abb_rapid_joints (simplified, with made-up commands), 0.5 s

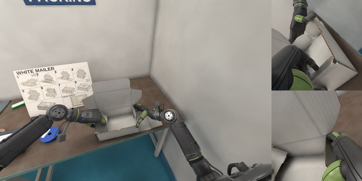R joints 3 18 0 107 64 -59 32, 472 -127 906, 4 90 -43, 99 -9 -10, 96, tips 25 -38 105, 20 130 107, 4 130 108, -13 131 105, -31 126 83. L joints 55 39 -63 95 93 -58 -58, 475 62 906, 18 -16 -97, 11 98 -14, 22, tips 15 -21 125, 14 -74 126, 6 -43 74, -10 -41 66, -21 -39 60. Torso joints 449. Base. Head -18 40. Camera 103 -26 1428, 73 -24 -64, -31 -95 0
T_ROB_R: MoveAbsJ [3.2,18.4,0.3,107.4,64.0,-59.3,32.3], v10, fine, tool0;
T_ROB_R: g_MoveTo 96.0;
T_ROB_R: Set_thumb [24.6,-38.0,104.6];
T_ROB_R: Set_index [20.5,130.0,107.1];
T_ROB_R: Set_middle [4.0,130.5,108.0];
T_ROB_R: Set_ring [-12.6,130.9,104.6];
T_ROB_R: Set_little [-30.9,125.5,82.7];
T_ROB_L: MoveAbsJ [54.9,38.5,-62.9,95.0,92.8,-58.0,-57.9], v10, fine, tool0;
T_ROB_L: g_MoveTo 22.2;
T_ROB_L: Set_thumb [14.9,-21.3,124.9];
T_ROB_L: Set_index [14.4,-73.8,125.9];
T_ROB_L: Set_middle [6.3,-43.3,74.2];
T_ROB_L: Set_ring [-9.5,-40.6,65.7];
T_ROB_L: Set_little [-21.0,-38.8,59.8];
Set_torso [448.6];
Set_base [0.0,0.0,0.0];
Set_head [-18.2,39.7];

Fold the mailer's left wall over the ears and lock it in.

T_ROB_R: MoveAbsJ [0.8,18.2,0.4,107.2,65.9,-56.6,26.2], v30, fine, tool0;
T_ROB_R: Set_thumb [13.6,-36.1,105.5];
T_ROB_R: Set_index [21.9,126.9,108.8];
T_ROB_R: Set_middle [4.1,130.5,108.0];
T_ROB_R: Set_little [-31.2,125.8,82.5];
T_ROB_L: MoveAbsJ [54.8,38.6,-62.9,95.2,92.6,-57.6,-58.0], v10, fine, tool0;
T_ROB_L: g_MoveTo 6.1;
T_ROB_L: Set_thumb [14.3,-24.6,124.6];
T_ROB_L: Set_index [15.9,-67.0,124.7];
T_ROB_L: Set_middle [6.2,-43.3,73.8];
T_ROB_L: Set_ring [-9.6,-40.6,65.7];
T_ROB_L: Set_little [-20.8,-38.7,59.8];
